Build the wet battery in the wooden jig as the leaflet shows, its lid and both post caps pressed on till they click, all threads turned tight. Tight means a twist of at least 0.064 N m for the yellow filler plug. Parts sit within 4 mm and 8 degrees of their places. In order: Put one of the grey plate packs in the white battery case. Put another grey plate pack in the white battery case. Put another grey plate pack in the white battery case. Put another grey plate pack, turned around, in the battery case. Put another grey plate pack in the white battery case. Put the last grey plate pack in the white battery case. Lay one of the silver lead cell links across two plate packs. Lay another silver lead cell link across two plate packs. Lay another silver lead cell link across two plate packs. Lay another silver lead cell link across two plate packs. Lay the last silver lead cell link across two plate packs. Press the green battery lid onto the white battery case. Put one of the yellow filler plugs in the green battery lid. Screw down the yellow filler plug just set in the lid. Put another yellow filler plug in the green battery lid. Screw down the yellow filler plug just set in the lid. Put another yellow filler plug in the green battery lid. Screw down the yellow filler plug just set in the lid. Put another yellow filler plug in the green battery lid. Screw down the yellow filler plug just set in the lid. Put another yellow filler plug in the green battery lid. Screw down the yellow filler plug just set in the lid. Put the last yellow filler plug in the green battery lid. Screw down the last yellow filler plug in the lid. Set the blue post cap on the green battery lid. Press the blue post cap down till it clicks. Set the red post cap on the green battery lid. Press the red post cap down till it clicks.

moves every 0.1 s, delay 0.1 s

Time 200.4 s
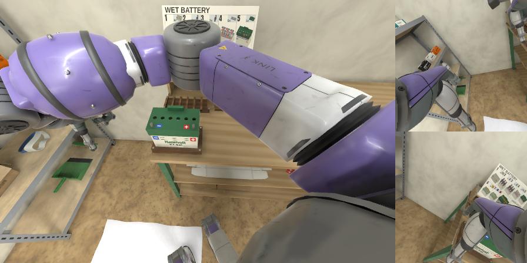C553 R432579312500600500508500600070t515488623i515603625m506544574r490540566e501529315 L381569248500600500546500411096t515512623i521394624m504394625r487393622e405569172 E473553

B501530496
B501526497
B501523497
B501520497
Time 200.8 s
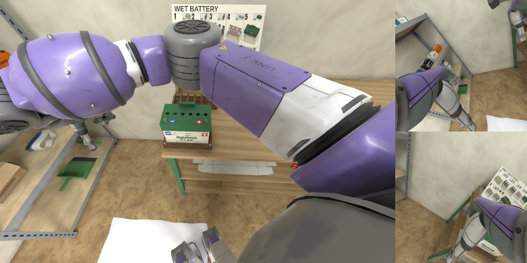C553 R432580312500600501508499600071t515488623i515603625m506544574r490540566e500529315 L381569248500600500546500411096t515512623i521394624m504394625r487393622e404569172 E473553

B501517498
B501514499
B500510499
B500505499
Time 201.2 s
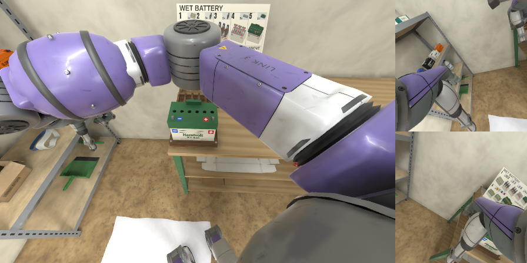C553 R432580312500600501508499600071t515488623i515603625m506544574r490540566e500529315 L381569248500600500546500411096t515512623i521394624m504394625r487393622e404569172 E473553

hold
hold
hold
hold
